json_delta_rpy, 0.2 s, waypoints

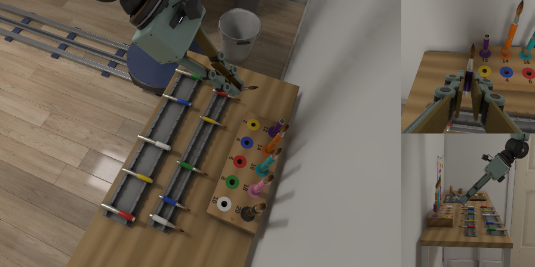R 542 538 943, -8 69 -72, 99 -3 -14, 12. Camera 882 595 1427, -36 -15 -92, -37 93 -1

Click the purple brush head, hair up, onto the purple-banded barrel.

{"arm": {"position": {"x": 15.2, "y": 27.2, "z": 11.0}, "rotation": {"roll": 11.2, "pitch": -2.0, "yaw": -1.2}, "grip": 0.04}}
